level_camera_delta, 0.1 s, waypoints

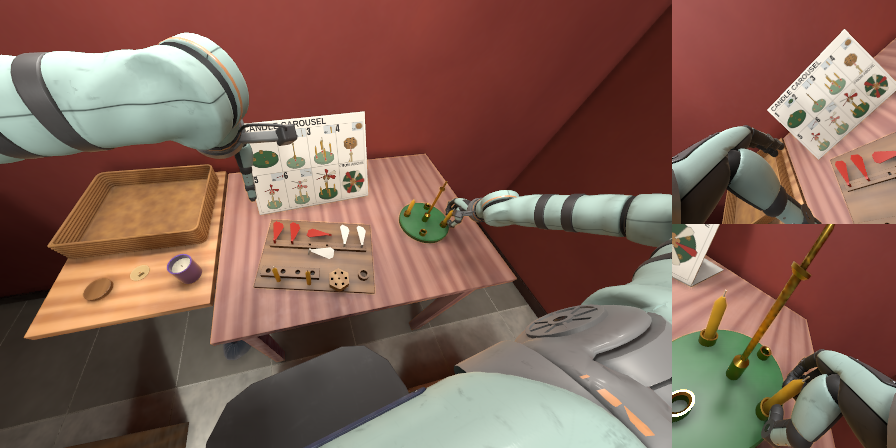R 385 556 453, -15 99 3, 16 -1 99, 12, tips 14 22 90, 15 56 92, 6 37 60. L -145 271 307, 0 100 0, 35 0 -94, 81, tips 13 10 103, 18 -89 104, 3 -90 105. Camera 606, 3 80 60, 100 -4 0

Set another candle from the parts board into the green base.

R500500500501500499501t499500500i500500500m500500502 L500501500500500500500
